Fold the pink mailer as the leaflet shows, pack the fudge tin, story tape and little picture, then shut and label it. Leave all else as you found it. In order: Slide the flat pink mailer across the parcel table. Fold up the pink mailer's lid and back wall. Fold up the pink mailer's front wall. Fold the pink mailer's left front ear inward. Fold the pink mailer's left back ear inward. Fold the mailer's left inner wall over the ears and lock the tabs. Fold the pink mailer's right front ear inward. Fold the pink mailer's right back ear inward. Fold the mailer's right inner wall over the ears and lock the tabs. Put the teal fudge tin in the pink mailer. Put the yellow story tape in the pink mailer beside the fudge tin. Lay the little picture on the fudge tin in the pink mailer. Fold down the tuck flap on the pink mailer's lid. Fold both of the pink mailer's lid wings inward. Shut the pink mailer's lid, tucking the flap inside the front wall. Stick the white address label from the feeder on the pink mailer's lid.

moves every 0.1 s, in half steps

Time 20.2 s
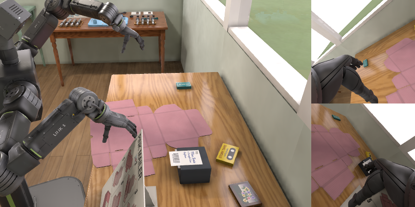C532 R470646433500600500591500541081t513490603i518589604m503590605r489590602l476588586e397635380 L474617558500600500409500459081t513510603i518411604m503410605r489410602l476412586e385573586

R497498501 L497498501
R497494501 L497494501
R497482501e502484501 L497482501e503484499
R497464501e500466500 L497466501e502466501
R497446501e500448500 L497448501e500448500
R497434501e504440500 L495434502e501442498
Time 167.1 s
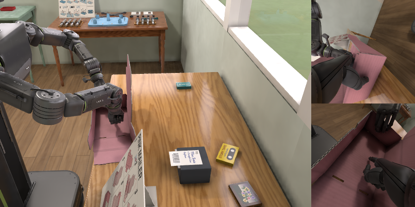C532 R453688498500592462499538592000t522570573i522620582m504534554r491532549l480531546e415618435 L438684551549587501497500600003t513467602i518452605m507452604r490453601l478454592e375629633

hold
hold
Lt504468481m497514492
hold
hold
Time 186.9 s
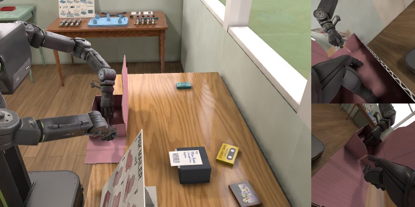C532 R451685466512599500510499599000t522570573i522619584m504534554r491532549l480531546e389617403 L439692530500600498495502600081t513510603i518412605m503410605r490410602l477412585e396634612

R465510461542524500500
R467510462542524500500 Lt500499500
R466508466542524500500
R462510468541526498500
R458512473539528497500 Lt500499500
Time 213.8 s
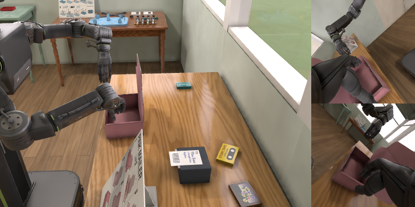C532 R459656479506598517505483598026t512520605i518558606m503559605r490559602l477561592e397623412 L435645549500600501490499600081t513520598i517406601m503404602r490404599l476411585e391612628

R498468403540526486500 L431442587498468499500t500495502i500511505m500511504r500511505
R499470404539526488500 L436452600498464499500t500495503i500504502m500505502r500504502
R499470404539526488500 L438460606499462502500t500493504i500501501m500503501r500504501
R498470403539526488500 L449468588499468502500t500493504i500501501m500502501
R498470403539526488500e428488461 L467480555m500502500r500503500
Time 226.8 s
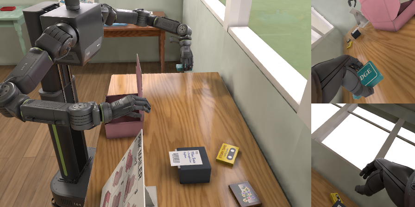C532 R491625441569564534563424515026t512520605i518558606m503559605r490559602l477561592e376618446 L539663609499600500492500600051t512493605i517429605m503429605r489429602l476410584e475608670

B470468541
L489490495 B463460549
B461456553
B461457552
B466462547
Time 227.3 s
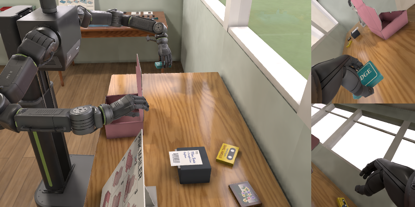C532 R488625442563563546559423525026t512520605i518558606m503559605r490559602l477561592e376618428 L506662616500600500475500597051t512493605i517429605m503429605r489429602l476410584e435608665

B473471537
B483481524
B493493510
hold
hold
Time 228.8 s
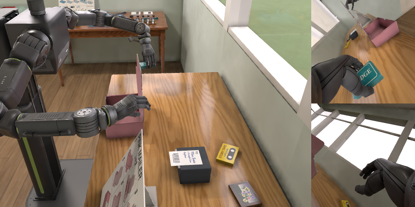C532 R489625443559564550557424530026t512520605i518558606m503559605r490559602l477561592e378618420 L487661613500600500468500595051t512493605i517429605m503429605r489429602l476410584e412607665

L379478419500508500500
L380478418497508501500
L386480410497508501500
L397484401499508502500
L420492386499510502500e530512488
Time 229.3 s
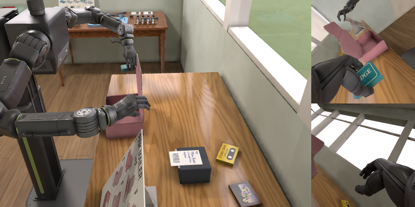C532 R489625443559563550557424530026t512520605i518558606m503559605r490559602l477561592e378618420 L461656594500600500474500597051t512493605i517429605m503429605r489429602l476410584e404604669

L448498373499510502500
L479506363497508501500
L502510359498508499500
L513512358498508499500
L516514357498508499500
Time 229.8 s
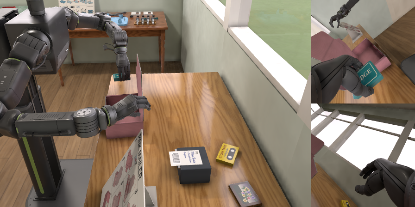C532 R489626443559564550557424530026t512520605i518558606m503559605r490559602l477561592e378618420 L456658566500600500480500598051t512493605i517429605m503429605r489429602l476410584e422613657

L517514359498506499500
L518518362498506499500e587540384
L517534377e568536391
L514554398498504499500
L508574433498504499500
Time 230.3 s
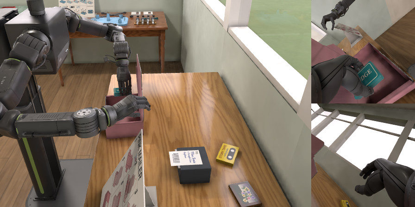C532 R489626443559564550557424530026t512520605i518558606m503559605r490559602l477561592e378618420 L459662541499600500484500599051t512493605i517429605m503429605r489429602l476410584e439622634

L503590466
L501598489
L500600500
L498588504
L498570504t501481498i499512499r501503499
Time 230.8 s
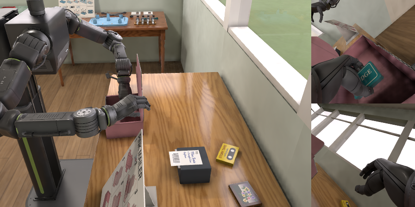C532 R489625443559564550557424530026t512520605i518558606m503559605r490559602l477561592e378618420 L460683534499600500486500599051t512493605i518429605m503429605r489429602l476410584e437631628

L499552502
L497540501
L497524501
hold
hold
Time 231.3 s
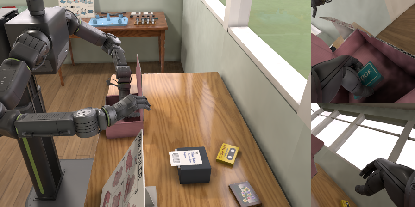C532 R489625443559563550557424530026t512520605i518558606m503559605r490559602l477561592e378618420 L460691534500600499486501599051t512493605i517429605m503429605r490430601l476410584e435634627

hold
L498504504t501486499i500508500m501504500r500502500
Lt500495500i500503500m500501500r500501500
Lt500501500i500499500m500499500r500499500
Lt500501500i500499500m500499500r500498500l500498499
Lt500502500i500498500m500498500r500498500l500497498
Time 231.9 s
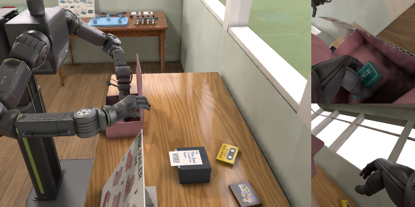C532 R489626443559563550557424530026t512520605i518558606m503559605r490559602l477561592e378618420 L460691534500600499486500599055t512495604i517428605m503428605r490428601l476409584e435634627

Lt500502500i500498500m500497500r500497500l500497498
Lt500505500i500494500m500494500r500493500l500495496
Lt500508500i500491500m500492500r500491500l500493494
Lm500493500l500495496
Lt500504500i501496500l500498499
Ll500502502
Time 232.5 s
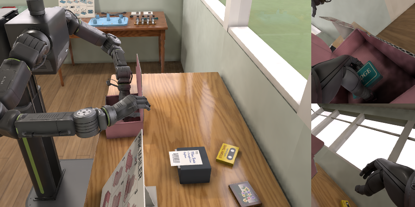C532 R489626443559563550557424530026t512520605i518558606m503559605r490559602l477561592e378618420 L460691534500600500486500599073t512503604i517418605m503419605r490419602l476402578e435634627

Lr500499501l501503503
L499496502l500504503
L499480502l500503503
L499460502l500504503
L497436501l500504503
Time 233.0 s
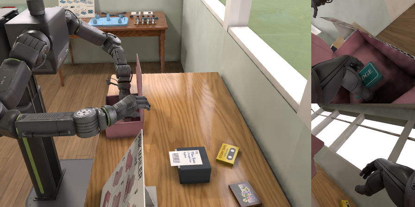C532 R489626443559563550557424530026t512520605i518558606m503559605r490559602l477561592e378618420 L460689534500600500486500599073t512503605i518418605m503418605r490418602l476407582e436633628

L496416500l500504503
L491394500l500504503e526454510
L483380498l500504502e528446511
L456380494l500504502
L433394492l500503502
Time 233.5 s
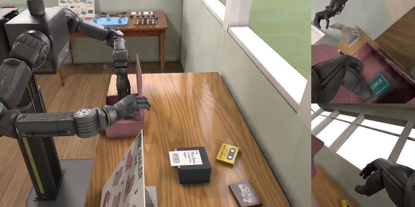C532 R489626443559563550557424530026t512520605i518558606m503559605r490559602l477561592e378618420 L458668534500600500486500599073t512503605i518418605m503418605r490418602l476414587e440625630

L439430493l501504502
L463464498
Ll500502501
Ll500501501
L499498502500500500500
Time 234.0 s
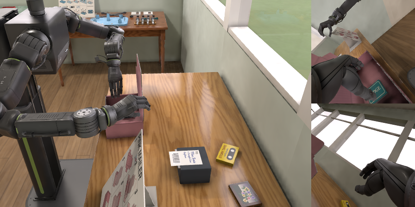C532 R489626443559563550557424530026t512520605i518558606m503559605r490559602l477561592e378618420 L450659533500600500486500599073t512503605i518418605m503418605r490418602l477417589e441622630

Ll500501500
Rt500498500i500503500m500501500
Rt500487501i500517499m500509500r500504501l500501500 L497500501l500499500
Rt500468497i500532495m500523499r500518500l499509499
Rt499458490i500544487m500538493r500535495l498521496
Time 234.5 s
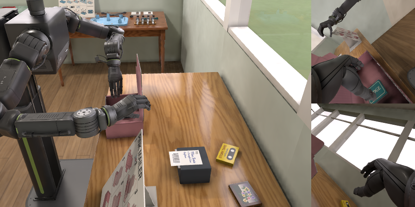C532 R489626443559563550557424530049t512508606i518573605m503567606r489564603l477563592e378618420 L450659533500600500486500599073t512503605i518418605m503418605r490418602l477419589e442622630

Rt500461484m500541487r500544487l497537484
Rt499476486i500522487r500532488l498534480
Rt501489491i500509493m500515491r500517491l499523482
Rt501496496m500507495r500508494l500510490
Rt501499498l500504495
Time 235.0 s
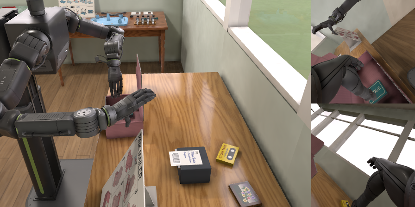C532 R489626443559563550557424530081t512469590i518609590m503609592r489608590l474604571e378618420 L450659533500600500486500599073t512503605i518418605m503418605r490418602l477418589e441622630

R488480503499502502500t500505504i500495504m500494505r500494505l502496505e491500500 L498478517501502498500
R468448502500506504500t500510508i500489509m500489509r500489509l502490510e471502504 L502444543502504496500
R459430502500514509500t500511509i500489509m500488509r500489509l502489511e457490502 L505412569501506494500
R463438502500526518500t500509506i500489508m500488508r500488508l501490508e453468495 L504394584501508494500
R479458503500534522500t500505503i500494503m500495503r500494503l500496504e460448490 L504390588501508494500
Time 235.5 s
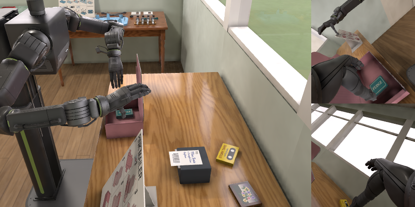C532 R484617443559567546563427525081t513479598i518599599m503598601r489598598l476594582e372616420 L451648541503600500489500599073t512503605i518418605m503418605r490418602l477418589e440615638

R491474505501538525500t500504502i500494504m500495503r500494503l500497502e471434486 L507390592501506494500
R500482504501538525500t500505503i500496503m500497502e483426485 L510398598497502492500
R503486508503538526500i500498501m500498501e489432486 L514410609494498490500
R504488511503538526500t500514504i499488504m500493502e501452489 L518424620487490489500
R504488511501538525500t500499499i500498500m500499500e512476493 L522438630481484489500
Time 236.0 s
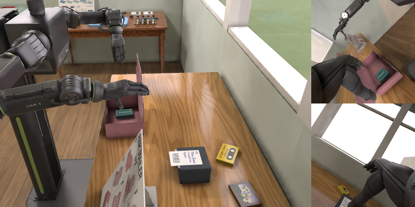C532 R484614443555577531580441505081t512487602i518590604m503592604r489592601l476591584e368603418 L454627562509600497489504599073t512503605i518418605m503418605r490418602l477418589e428602656

R504490506501540525500t500499500e527494495 L526454635477476489500
R506492501501542525500t500495499e536502495 L529466638473472487500
R507492499501544525500t500499500e543504494 L532478637471470486500
R509494500501542525500m500501500e550498493 L531488635470468488500
R508494502500542527500e555490491 L531496628469466487500
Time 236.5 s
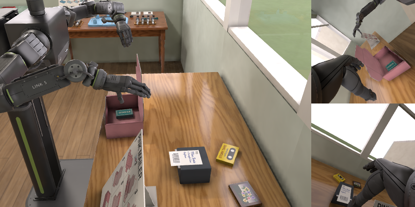C532 R485613444547587517588457480081t512487602i518588605m503592604r489592601l476591584e374603416 L461620589520596480472525593073t512503605i518418605m503418605r490418602l477418589e396595672

R508496502500540527500e562476492 L530502623468466489500
R508496502500540527500e563464493 L531506619469466487500
R508496502500540527500 L529510619469464487500
R508496502500540527500 L530512617470464488500
R508496502500540527500 L529512616469464490500
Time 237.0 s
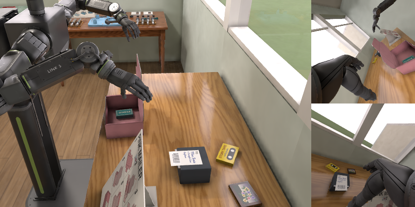C532 R486613443532594507585474454081t512487602i518588605m503592604r489592601l476591584e387595415 L468621614535587464454549574073t512503605i518418605m503418605r490418602l477418589e376586674

R508498506501536525500 L526512608471466491500e462514500
R508498506500530522500e557438510 L523508595474470490500e468542498
R508500511501524521500e549416514 L517508579478476491500e473560500
R504496500500526518500e534386521 L516508572478478491500e479568497
R502494492499532520500e531370533 L519512580475476492500e482576491
